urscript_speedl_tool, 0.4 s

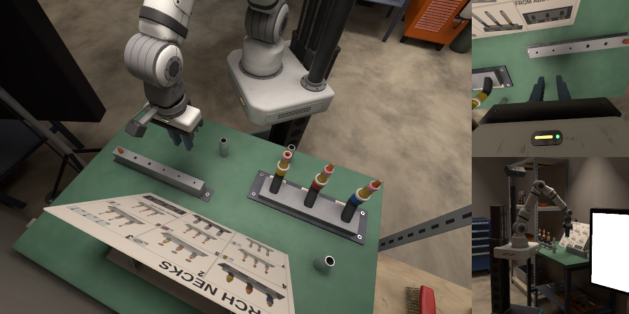R -125 439 319, 1 100 0, -90 1 43, 24. Base. Camera 609, 1 84 54, 100 -1 0

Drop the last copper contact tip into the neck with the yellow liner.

speedl(in_tool([0.057, 0.221, 0.047, -0.01, -0.01, 0.45]), a=5)
rq_move(200)
set_base([0.000, 0.000, 0.000])
